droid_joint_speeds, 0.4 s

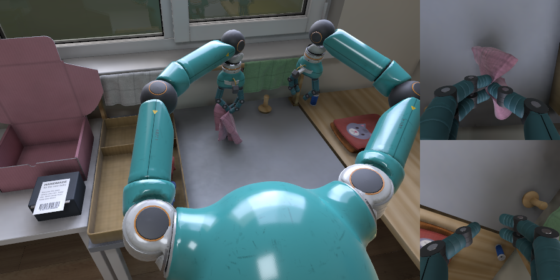R joints 130 83 -68 90 98 -101 9, 586 -316 170, 17 -1 -98, 86 49 14, 26, tips 0 -22 146, 12 21 146, -12 21 147. L joints 144 28 -81 54 -72 100 143, 583 -52 143, -1 1 -100, 11 99 1, 0, tips 0 6 143, 12 -6 145, -12 -6 145. Torso joints 263. Base. Camera -224 179 721, 74 -15 -65, -20 -98 0

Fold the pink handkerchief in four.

[0.00, 0.00, 0.00, 0.00, 0.00, 0.00, 0.00, 0.79, 0.000, 0.000, 0.000, 0.000, 0.000, 0.000, 0.000, 0.000, 0.000, 0.06, -0.03, 0.02, -0.11, 0.02, 0.08, -0.10, 1.00, 0.000, 0.000, 0.000, 0.000, 0.000, 0.000, 0.000, 0.000, 0.000, 0.000, 0.000, 0.000, 0.000]
